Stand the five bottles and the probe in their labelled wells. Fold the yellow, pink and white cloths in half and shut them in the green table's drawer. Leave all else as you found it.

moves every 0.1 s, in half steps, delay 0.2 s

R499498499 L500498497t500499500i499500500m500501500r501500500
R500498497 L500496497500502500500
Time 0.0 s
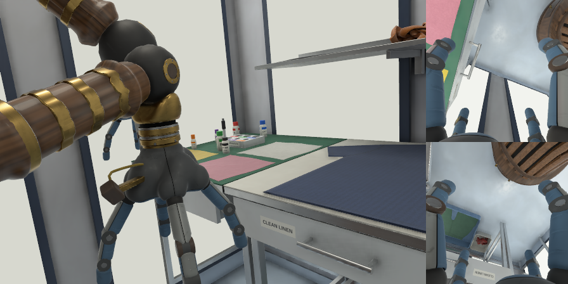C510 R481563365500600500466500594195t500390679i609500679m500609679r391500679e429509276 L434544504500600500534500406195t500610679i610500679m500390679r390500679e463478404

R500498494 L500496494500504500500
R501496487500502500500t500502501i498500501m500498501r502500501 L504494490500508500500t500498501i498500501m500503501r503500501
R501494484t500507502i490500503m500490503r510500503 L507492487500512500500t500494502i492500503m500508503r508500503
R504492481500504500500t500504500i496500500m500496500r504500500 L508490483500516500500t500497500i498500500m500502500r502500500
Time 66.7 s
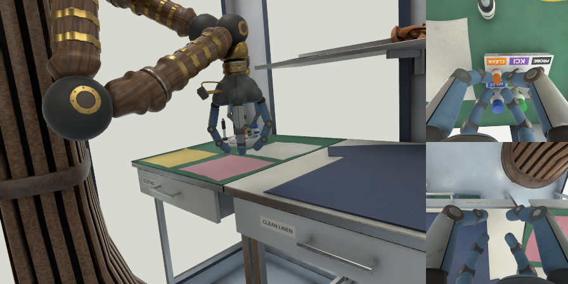C510 R515538450500600500507500600055t500463679i537500679m500537679r463500679e444502382 L527543607497600504400497507031t500525679i525500678m500475679r475500679e497456506

L475446477e502482469
L469448469t500502500i503500500m500497500r497500500e499482463
L465454462m500498500e494484459
L460462460t500502500i502500500m500498500r497500500e491488459
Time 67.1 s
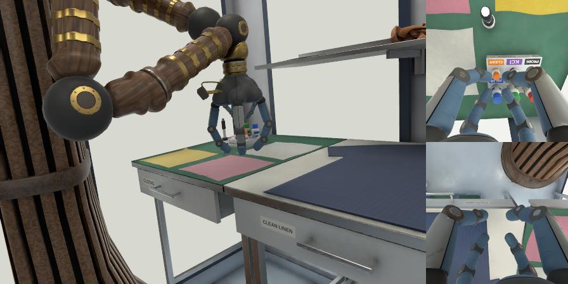C510 R515538450500600500507500600055t500463679i537500679m500537679r463500679e444502382 L522531602497600504400497507036t500528679i528500678m500473679r473500679e496452499

L457472458497500500500
L456482456496500499500t500502500i502500500m500498500r498500500
L456490456496500499500
L457498455496500499500t500502500i502500500m500498500r499500500
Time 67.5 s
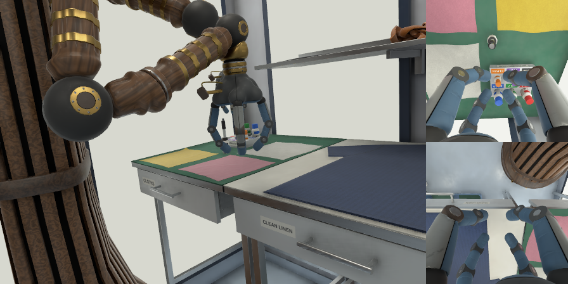C510 R515538450500600500507500600055t500463679i537500679m500537679r463500679e444503382 L514525593498600503400498507040t500530679i529500678m500470679r470500679e493451489

L462504459496500499500e482498467
L466510466496500499500e486498474
L475520477e488504483
L483532487
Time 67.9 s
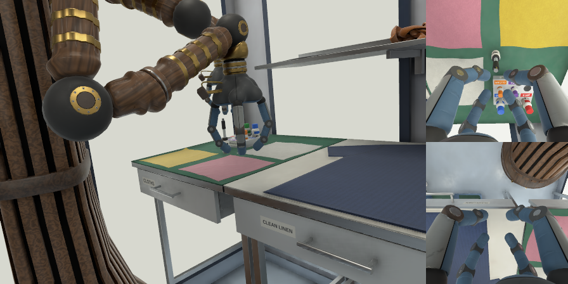C510 R515538450500600500507500600055t500463679i537500679m500537679r463500679e444502382 L506525583500600501400500507043t500532679i531500678m500469679r469500679e488451481

L491540495
L496544499
L496546502
L497544500
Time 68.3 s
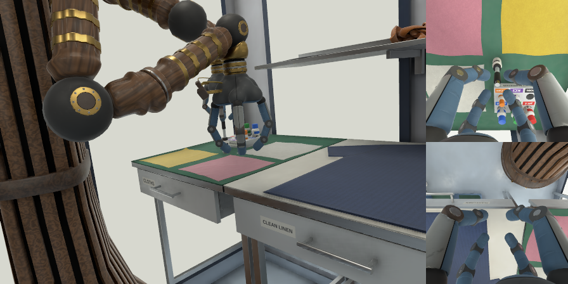C510 R515538450500600500507500600055t500463679i537500679m500537679r463500679e444503382 L504534581500600500400500507043t500532679i531500678m500469679r469500679e485454479

L497540500e496510507
L497534500
L497524500
L496514502
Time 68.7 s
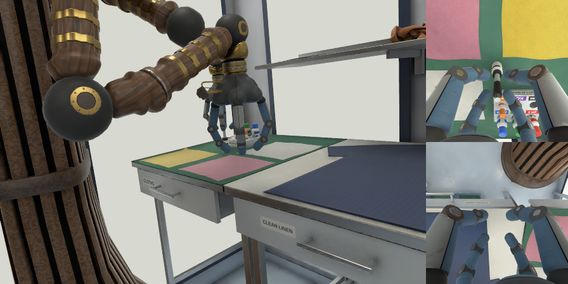C510 R515538450500600500507500600055t500463679i537500679m500537679r463500679e444502382 L504543581500600500400500507043t500532679i531500678m500469679r469500679e484457480

L499506501
hold
hold
hold
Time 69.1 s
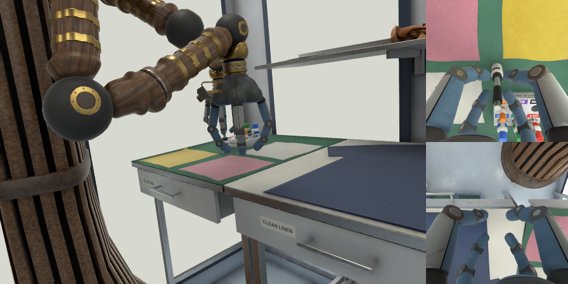C510 R515538450500600500507500600055t500463679i537500679m500537679r463500679e444503382 L504545581500600500400500507043t500532679i531500678m500469679r469500679e483458481

L496502502499500499500
L496506502
L499510501
L499516501
L497520500
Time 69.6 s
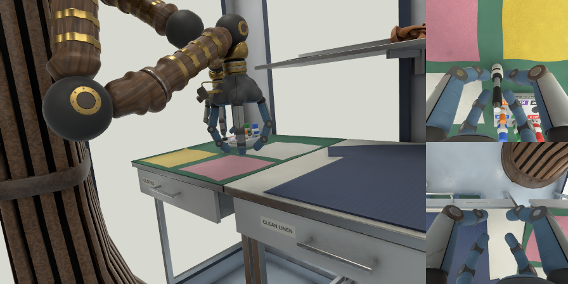C510 R515538450500600500507500600055t500463679i537500679m500537679r463500679e444503382 L504546581500600500400500507043t500532679i531500678m500469679r469500679e483459481

L497522500
L497522500
L496518502
L497512503
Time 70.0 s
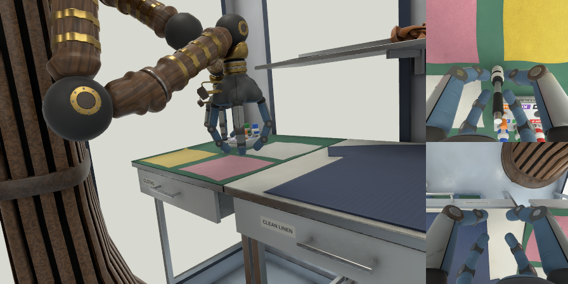C510 R515538450500600500507500600055t500463679i537500679m500537679r463500679e444503382 L504551581500600500400500508043t500532679i531500678m500469679r469500679e482461482

L499508501
hold
hold
hold
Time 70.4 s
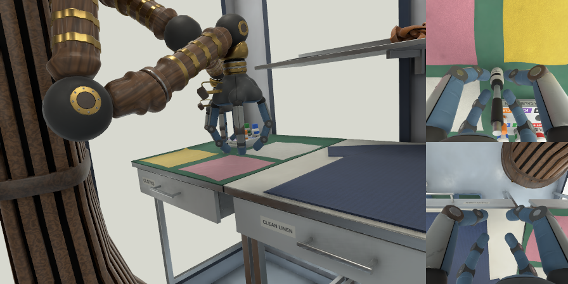C510 R515538450500600500507500600055t500463679i537500679m500537679r463500679e444503382 L504553581500600500400500507043t500532679i531500678m500469679r469500679e481462482

Lt500495500i495500500m500506500r505500500
Lt500489500i490500500m500512500r511500500
Lt500488500i489500500m500513499r511500500
Lt500489500i488500500m500508499r511500500
Lt500495500i495500500m500506500r505500500
Lt500501500i495500500m500501500r500500499
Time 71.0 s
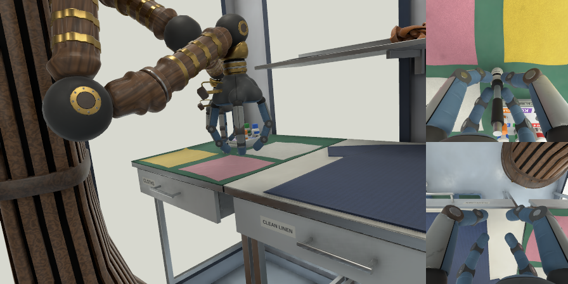C510 R515538450500600500507500600055t500463679i537500679m500537679r463500679e444503382 L504553581500600500400500507021t500520679i522500679m500479679r479500679e481462482

Lt500496498i496500497m500506497r506500497
Lt500492496i491500495m500510494r511500494
Li492500495
hold
hold
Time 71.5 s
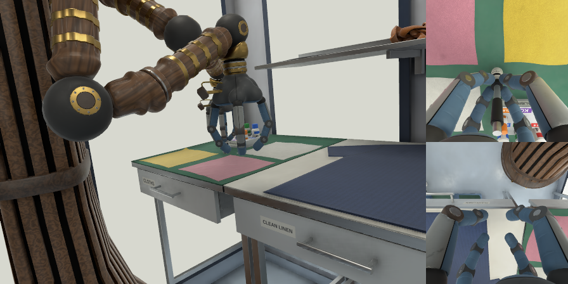C510 R515538450500600500507500600055t500463679i537500679m500537679r463500679e444503382 L504553581500600500400500507019t500519679i519500679m500480679r480500679e481462482

hold
L499494501
L497486503
L497474506e510488501
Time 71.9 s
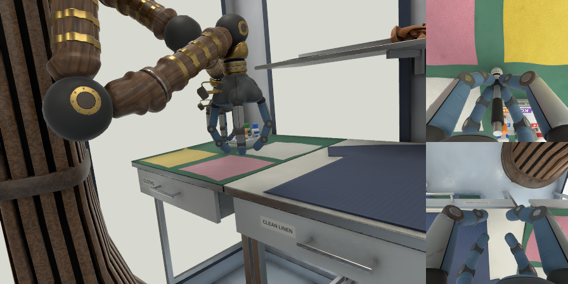C510 R515538450500600500507500600055t500463679i537500679m500537679r463500679e444503382 L504553581500600500400500507019t500519679i519500679m500481679r480500679e481461482

L496464507e514484502
L496458513e514486505
L495458520e516490512
L494462533t500492496i490500495m499511495r511501495e519494523
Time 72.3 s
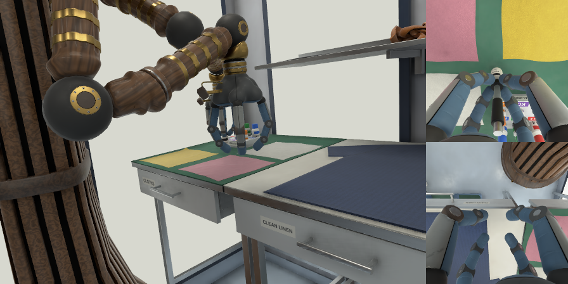C510 R515538450500600500507500600055t500463679i537500679m500537679r463500679e444502382 L503546583500600500400500507019t500519679i519500679m500481679r480500679e484459482

L495474544t500491495i489500494m499512494r512501494e523500537
L495486558m499513493r513501493e523506551
L494494568e524510563
L494496574e524510568
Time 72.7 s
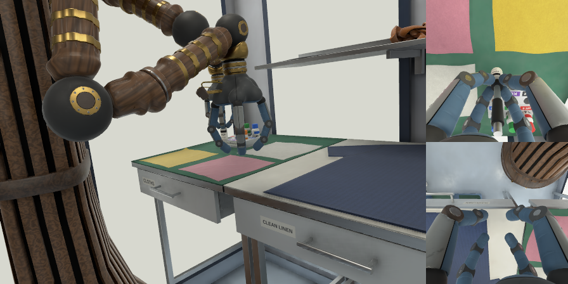C510 R515538450500600500507500600055t500463679i537500679m500537679r463500679e444503382 L503540592500600500400500507018t500518679i518500679m500481679r480500679e488459490

L496498575e520510570
L496496575t500494497i493500497m499509496r509500496e518508571
L496496572e517506570
L498498569t500493496i491500496m499510495r510500495e515504566
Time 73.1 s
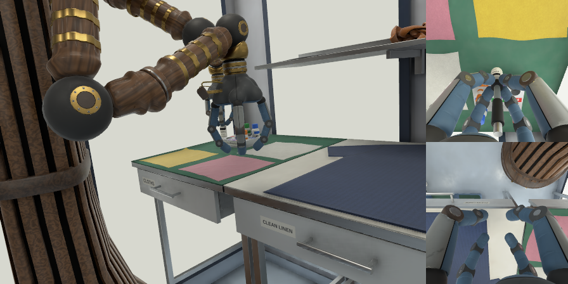C510 R515538450500600500507500600055t500463679i537500679m500537679r463500679e444502382 L503539608500600499400500508018t500518679i519500679m500481679r481500679e493460506

L505500565i492500496r510501495e514500562
L513500556t500492496i491501495m500511494r511501494e512496555
L517502549i490501494m500512493r513501494
L518506539t500491495i489501494m500513493r513500493
